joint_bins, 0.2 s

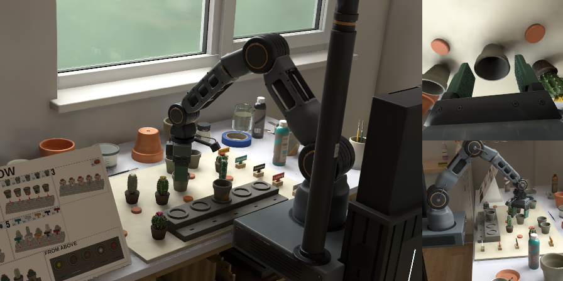R joints -14 35 103 0 42 143, 508 107 71, 0 0 -100, -78 63 0, 68. Torso joints 434. Base. Camera -858 1238 846, 69 -63 -35, -65 -75 7

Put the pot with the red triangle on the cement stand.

128 132 128 128 124 128 185 128 128 128 128
